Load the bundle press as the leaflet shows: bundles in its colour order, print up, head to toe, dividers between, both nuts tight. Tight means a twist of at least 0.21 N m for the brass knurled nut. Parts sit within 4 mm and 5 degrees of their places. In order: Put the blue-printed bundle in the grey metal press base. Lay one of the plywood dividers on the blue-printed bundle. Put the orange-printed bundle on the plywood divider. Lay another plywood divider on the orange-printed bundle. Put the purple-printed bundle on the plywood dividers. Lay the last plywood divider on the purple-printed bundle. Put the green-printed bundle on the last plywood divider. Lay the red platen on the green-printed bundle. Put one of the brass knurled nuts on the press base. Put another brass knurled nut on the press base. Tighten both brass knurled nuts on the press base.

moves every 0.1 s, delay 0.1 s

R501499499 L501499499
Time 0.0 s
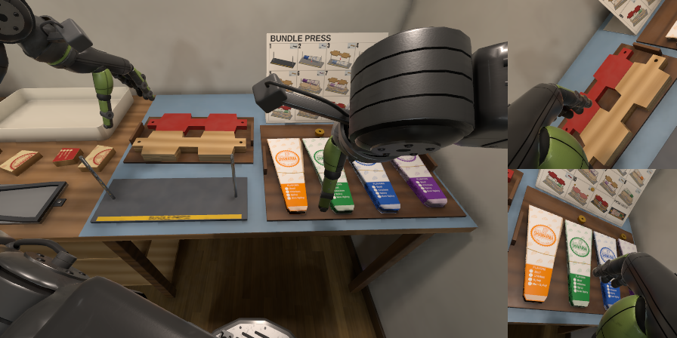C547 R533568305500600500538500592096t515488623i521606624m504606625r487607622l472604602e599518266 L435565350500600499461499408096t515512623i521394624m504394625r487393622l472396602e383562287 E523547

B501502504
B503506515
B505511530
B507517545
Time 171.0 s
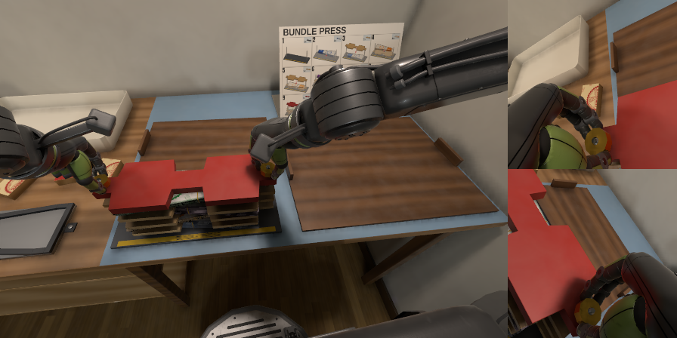C549 R508584319500600500441500581022t512527624i525562625m507565625r490541557l479541552e598513297 L427584310500600500544500410022t518473624i523435625m505438625r490459557l478459552e374533245 E490549

R502499500500504500500 L502499500500504500500r499499499
R501499500500499500500 L501499500500499500500
Rt510533487i496483494m498483493r500501499 L501499500500498500500
Lt498468487r500499499
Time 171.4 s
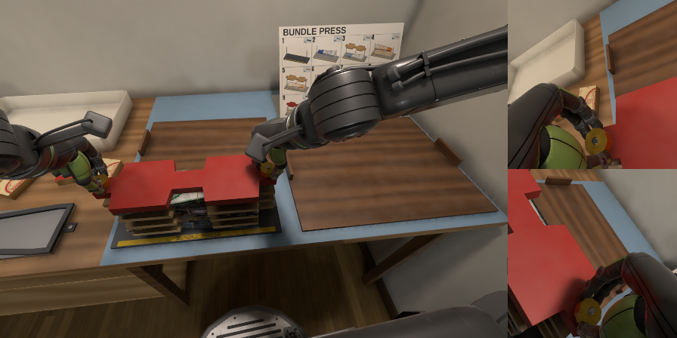C549 R508584319500600500443500582022t512527624i525562625m507565625r490542556l478542551e597513297 L427584310501600500541500409022t517473624i523435625m506438625r490458556l478458551e373533244 E490549

hold
R501499500500501500500t510534487r500501500
R501499500500502500500 L501499500500501500500
R502499500500505500500 L501498500500505501500
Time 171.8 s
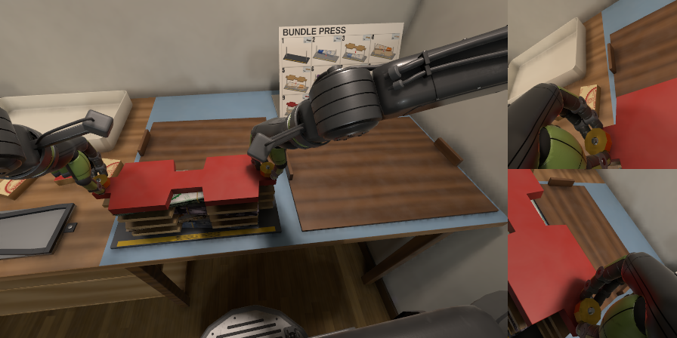C549 R508584319500600500443500582022t513527624i525562626m506565625r490543556l478542551e597513297 L427584310500600500542500409022t517473624i523435625m506437625r490457556l478458551e373533244 E490549

R502499500500509500500t511534486 L502498500500509501500
R501499500500511500500i495481493m500485493 L502498500501511500500t498469487
R501499500500512500500 L501498500501512500500
R501499500500512500500 L501498500500512500500
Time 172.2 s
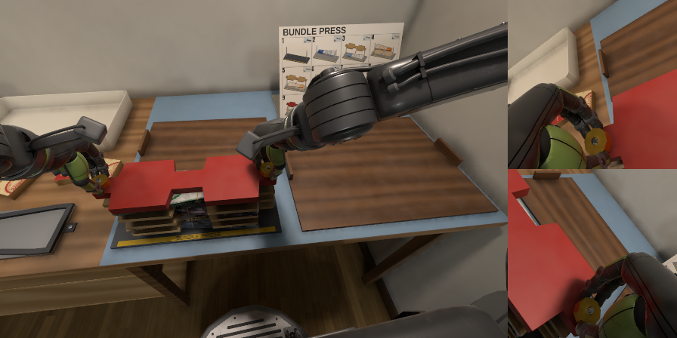C549 R508583319500600500454500589021t514527624i526563626m505564625r490543556l478542551e595511298 L428584310500600500530500404022t516473624i523435625m505437625r490457556l478458551e372535242 E490549

R501499500500512500500 L501498500500511500500
R501499500500512500500 L501498500500511500500
R501499500500512500500e487491501 L501498500500512500500t497469488
R501499500499511500500 L501498500500512500500
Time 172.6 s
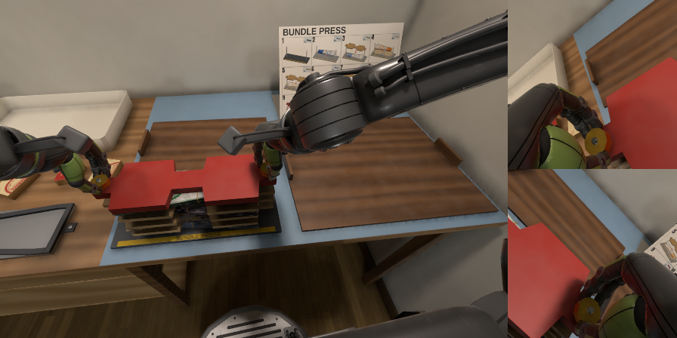C549 R508583319500600500472499596021t514527624i525563626m505564625r490543556l478542551e589508299 L427584310500600500511500401022t516473624i523435625m505437625r490457556l478458551e370538237 E490549

R501499500500511500500 L501498500500512500500
R501499500500512500500 L501498500500511500500
R501499500500512500500 L501498500501511500500
R501500500500512500500t511533486i495480492 L501498500500512500500
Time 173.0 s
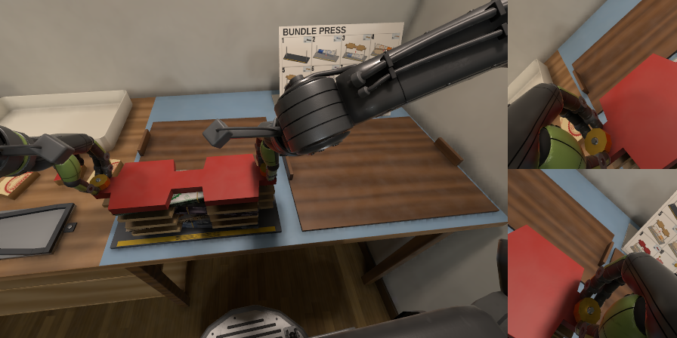C549 R508583319499600500487500599021t514527624i525563626m505564625r490543556l478542551e585506300 L428584310500600500496500400022t515473624i523435625m505437625r490457556l478458551e370539234 E490549

R501499499500511500500 L501498500500511500500
R501499500499507499500 L501498500500507500500
hold
R501499499500501500500
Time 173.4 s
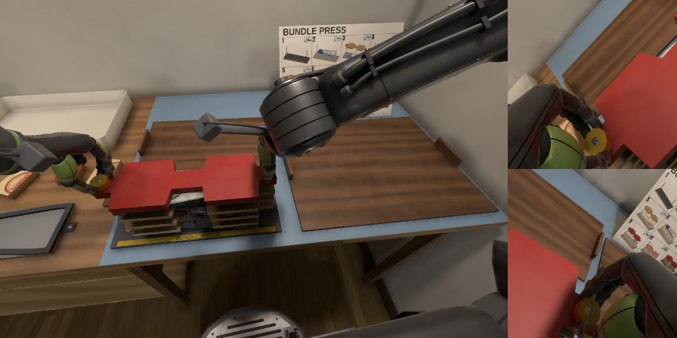C549 R508583319500600500499500600021t516527625i524563626m505564625r490543556l478542551e580504301 L428584310500600500483500401021t515473624i523435625m505437625r490457556l478458551e369541232 E490549

hold
hold
R501499499500501500500
R501499499500505500500 L501498500500505501500
R501499500500509500500 L501498500500510501500
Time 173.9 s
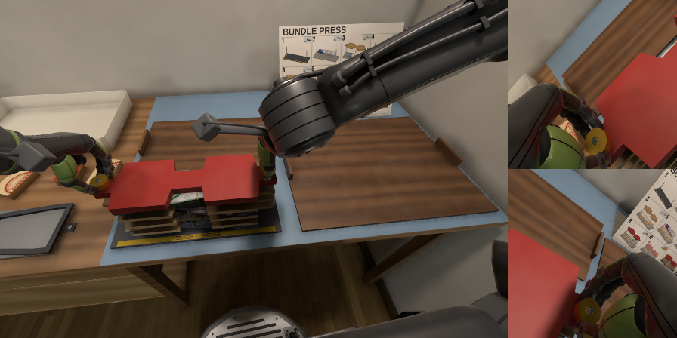C549 R508583319500600500499500600021t516528624i524563626m505564625r490543556l478542551e580504301 L428584310500600500484500401021t515473624i523435625m505437625r490457556l478458551e369541232 E490549

R501499500500512500500t507533486e487493500 L501498500501511500500
R501499499500512500500 L501498499500511500500
R501499499500512500500 L501498500500512500500t497469488i499516494
R501499500499512500500 L501498500500512500500
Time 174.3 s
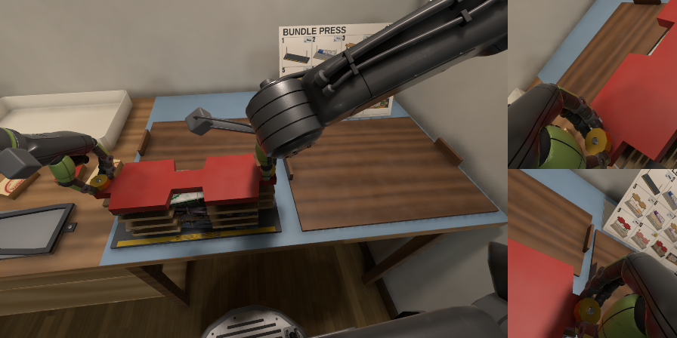C549 R508583319500600501516500599021t516528624i524563626m505565625r490543556l478542551e574502301 L428584310500600500467500406021t515473624i523435625m505437625r490457556l478458551e369542230 E490549

R502499500499512500500 L501498499500512500500e500499498
R502499499500512500500 L501498499500512500500
R501499499500512500500 L501498499500512500500
R501499499500512500500 L501498499500512500500
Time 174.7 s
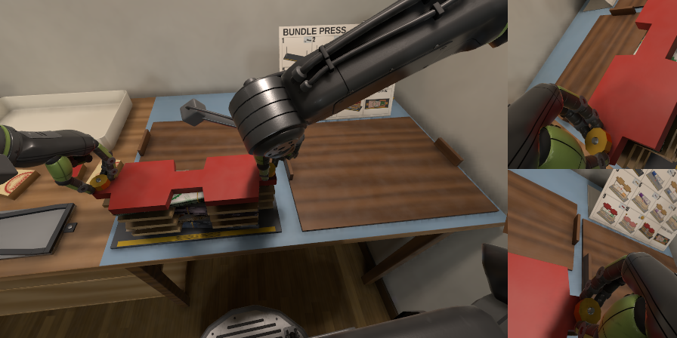C549 R508583319500600500533500594021t515527624i524563626m505564625r490543556l478542551e569501301 L428584310500600500451500413021t514472624i524435625m506437625r490457556l478458551e369542230 E490549

R501499499500512500500 L501498499500512501500
R502499499500511500500 L501498499500511501500
R502499499499511500500 L501498499500511500500
R502499499499511500500 L501498499500511500500
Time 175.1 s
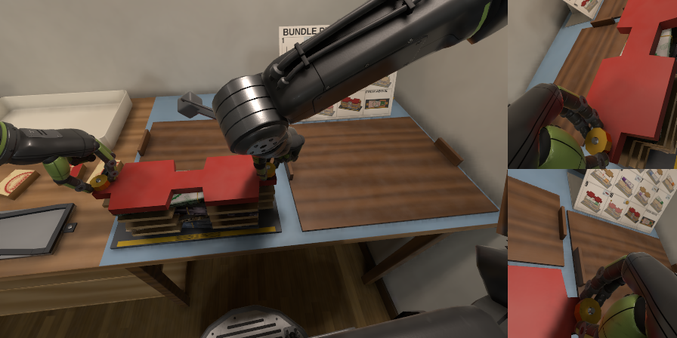C549 R508583319500600500546500589021t515528624i524563626m505565625r490543556l478542551e566500302 L428584310500600500439500421021t514472624i524435625m506437625r490457556l478458551e369542230 E490549

R501499499500508500500 L501498499500507500500
L501498499500503500500
hold
R502499499
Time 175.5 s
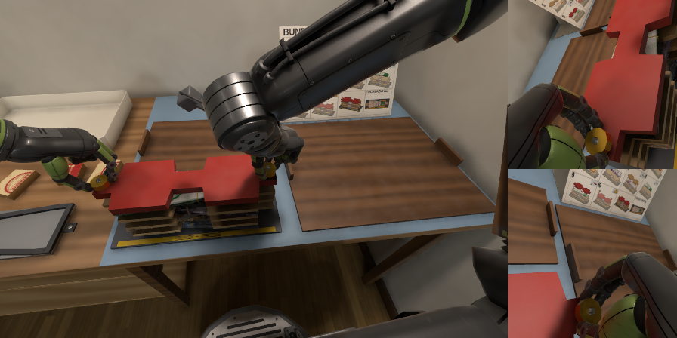C549 R508583319500600500555500584021t514528624i524563626m505565625r490543556l478542551e563500302 L428584310500600500431500427021t514472624i524435625m506437625r490457556l478458551e369543231 E490549

Rt508525491i497485494m500488495 L501498499500501500500
Rt503509498i499495499m500496499 L501498499500505500500
Rt500499500i500501500m500501500 L501498499500510500500
Rt500497500i499504500m500503500 L501498499500512501500
Rt501496500i500505500m500505500 L501498499500512501500
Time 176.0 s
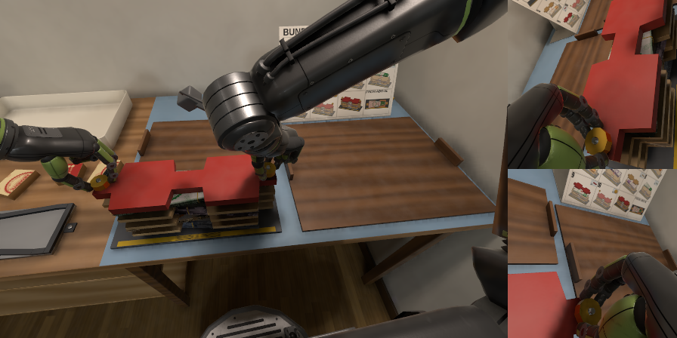C549 R508583319500600500555500583023t513526624i525563626m505566625r490543556l478542551e563500302 L428584310500600500426500432021t514472624i524435625m506437625r490457556l478458551e369543232 E490549

Rt501491500i499512499m501511500r500498503l500498504 L501498499500511500500
Rt501493500i499511499m501508500r500497504l500499503 L501498499500512500500t500470488i497517494m500515493
Rt501496500i499506500m501503500r500498506l501498506 L501498499500512500500e501496505
Rt501500500l501500503 L501498499500512500500
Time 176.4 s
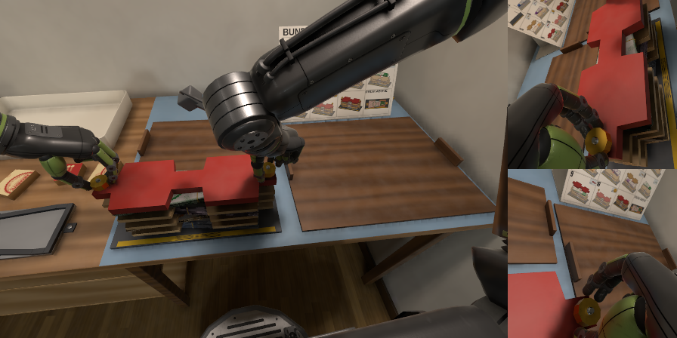C549 R509583319500600500556500583041t514519624i524574625m506575625r490541558l478540553e563500302 L428584311500600500416500446021t514472624i524435625m506437625r490457556l478458551e370543235 E490549

Rt501501500i500498500r500500502l500500503 L501498498500512500500
Rr500500502l500500502 L501498498500512500500
Rt500501500r500500502 L501498498500512501500
Rr500500502 L501498498500511501500
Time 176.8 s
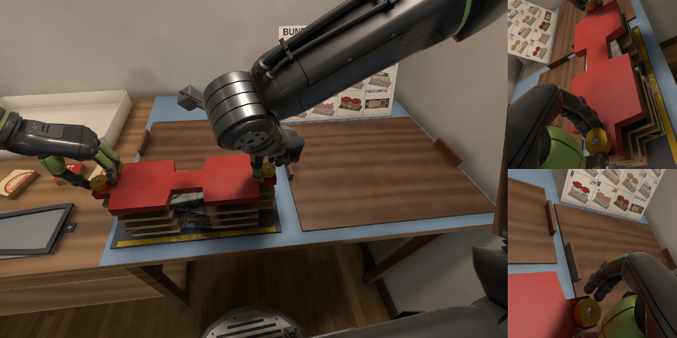C549 R508583319500600500556500583041t515519624i524574625m506574625r490540563l478540558e563500302 L428584310500600500407500463021t515472624i523434625m506437625r490457556l478458551e370541238 E490549

Rr500500502l500500501 L501498498500511500500
Rr500500502 L501498498500511500500
L501499498500496501500
hold
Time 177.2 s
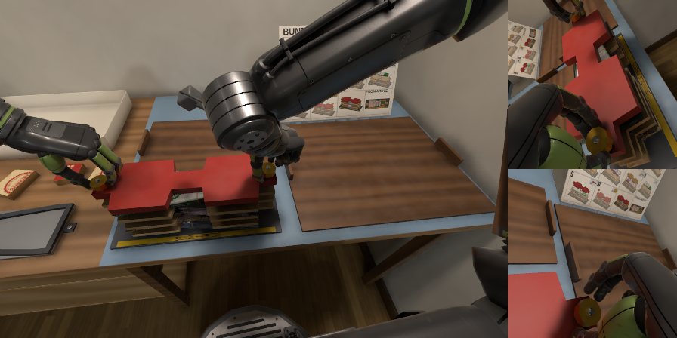C549 R508583319500600500556500583040t515519624i524574625m506574625r490540565l478540559e563500302 L428584311500600501403500475021t517472624i523434625m506438625r490457556l478458551e371542239 E490549

Rl501499501 L501498498500498500500
hold
hold
L501498498500502500500
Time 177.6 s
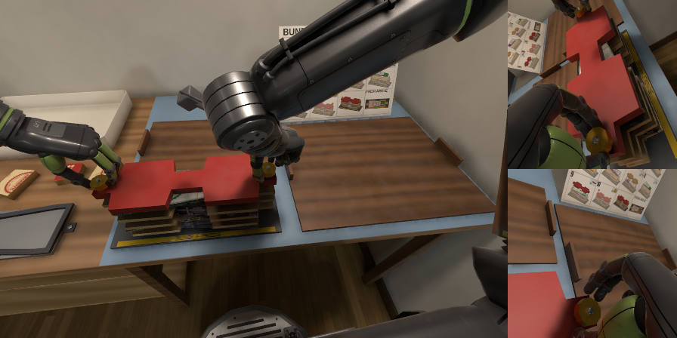C549 R508583319500600500555500583040t515519624i524574625m506574625r490540566l479539560e563500302 L428584311500600501405500469021t516472624i523434625m506438625r490457556l478458551e371542239 E490549

L501498497500507500500
L501498496499511500500t497470489
L501498496499512500500
L501499499500497500500
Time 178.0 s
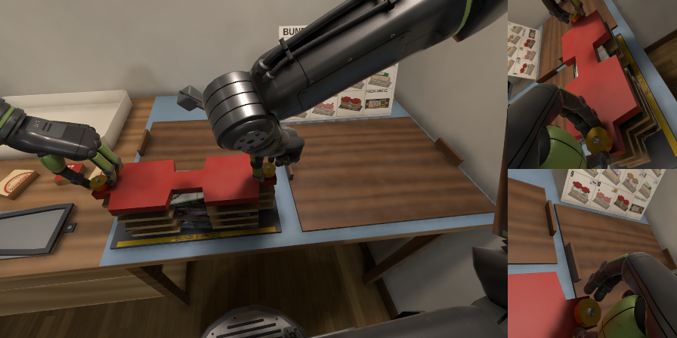C549 R508583319500600500556500583040t515519624i524574625m506574625r490540566l479539560e563500301 L428584310500600500402500478021t517472624i523433625m506438625r490457556l478458551e371542241 E490549

Lt494470488m500513493
hold
hold
hold
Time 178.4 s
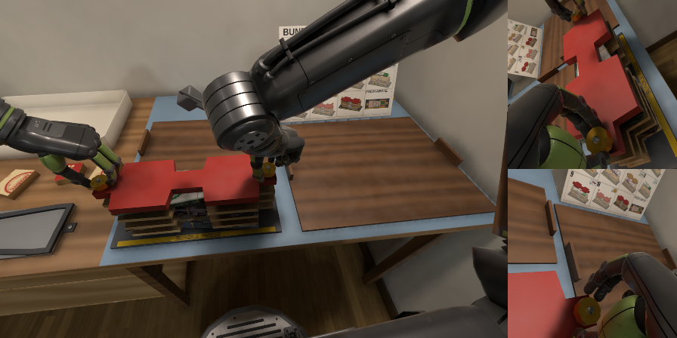C549 R508583319500600500555500583040t515519624i524574625m506574625r490540566l479539560e563500302 L428584311500600501404501473021t516472624i523433625m506438625r490457556l478458551e371542240 E490549

R501498499t500497500i500503500m500503500 Lt496480493i499513496m500509496
R501495499 Lt499495499i500503499m500502499
R501491499 Lt500502500i500498500m500499500
R501487498 Lt500503500i500496500m500497500
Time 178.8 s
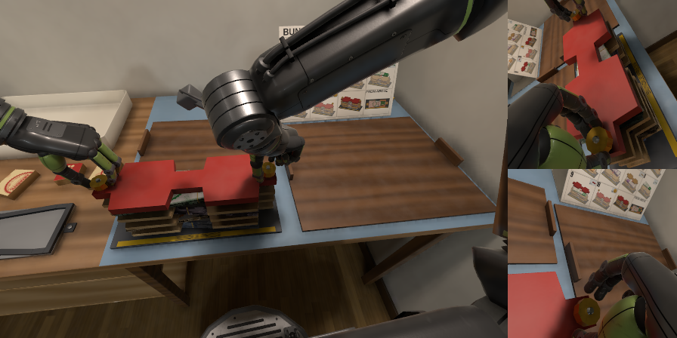C549 R508582319500600500555500583045t515517624i524577625m506577625r490540566l479539560e564500301 L428584311500600501404500473023t517473624i523432625m506437625r490457556l478458551e371542240 E490549

R502477494 Lt499506500i500494500m500492500r500500501l500500501
R503469489 L502498498t499512500i500488500m500485500r500501504l501502503
R505468480 L502497498t499509500i500493500m500485500l501502505
R506471473 L501495499t499505500i500497500m500493500r500502506l500501503
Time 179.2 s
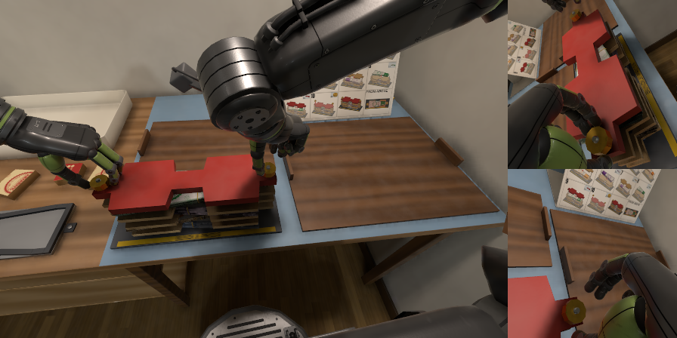C549 R509573317500600500556500583046t515516624i524577625m506577625r490540566l479539560e567496298 L428584311500600500404500474037t516479624i523425625m506429625r490458557l478459552e371542240 E490549

R505478476 L501491500r500500504l500500502
R504485483 L501486499m500502500r500500503l500500502
R502493491 L502477495r500500502
L503469489r500500502l500500502
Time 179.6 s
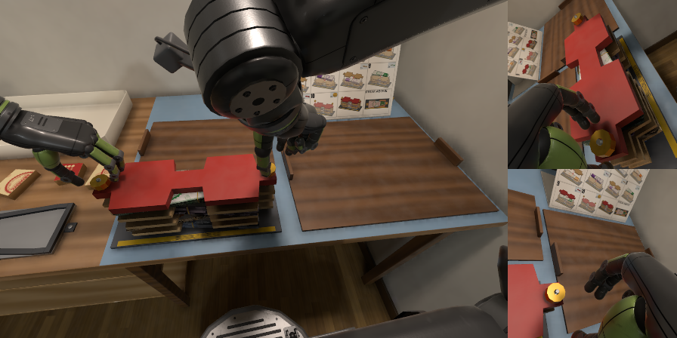C549 R511564308500600501556500583046t515516624i524577625m506577625r490540566l479539560e570492292 L428580311500600501404500474047t515484624i523422625m506422625r490459563l478460556e371541241 E490549

R501499499 L505468480r500500502
L506471473r500500502l500500502
L505478475r500501501l501500501
L504485482r500501501e499495489
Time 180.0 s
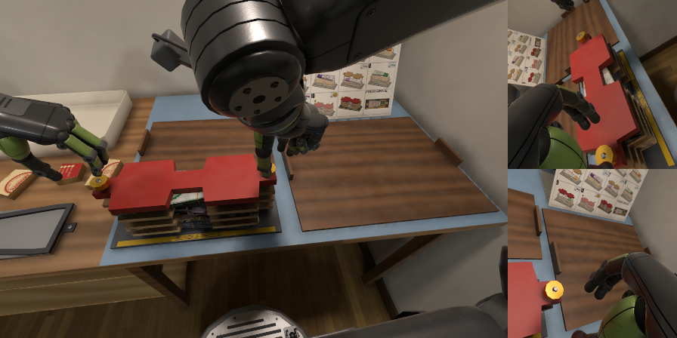C549 R511563307500600500556500583046t515516624i524577625m506577625r490540566l479539560e570491292 L429566302500600501404500474047t515484624i523422625m506422625r490459565l478460559e370539235 E490549

L503492491l501501501e500496495
hold
hold
hold
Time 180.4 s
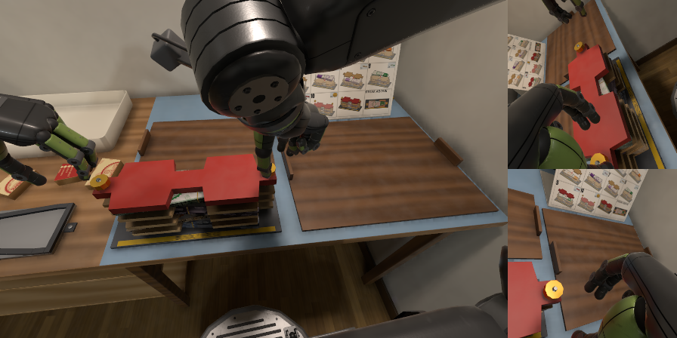C549 R511563307500600500556500583046t515516624i524577625m506577625r490540566l479539560e570491292 L430564298500600501404500474047t515484624i523422625m506422625r490460566l479461560e370538234 E490549

hold
hold
hold
hold
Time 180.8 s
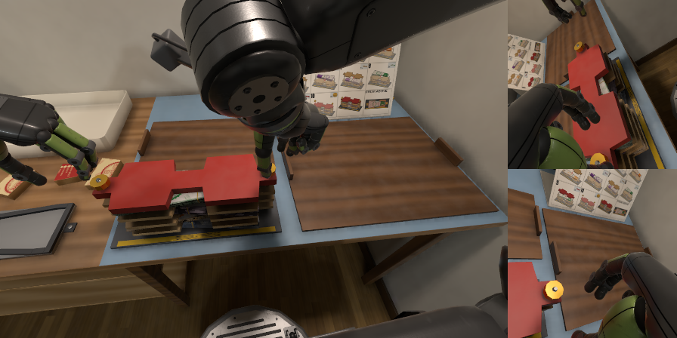C549 R511563307500600500556500583046t515516624i524577625m506577625r490540566l479539560e570491292 L430564298500600500404500474047t515484624i523422625m506422625r490460566l479461560e370538234 E490549

hold
hold
hold
hold
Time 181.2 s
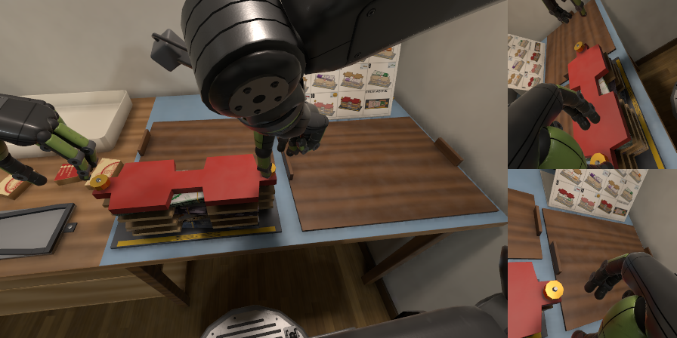C549 R511563307500600500556500583046t515516624i524577625m506577625r490540566l479539560e570491292 L430564299500600500404500474047t515484624i523422625m506422625r490460566l479461560e370538234 E490549

done
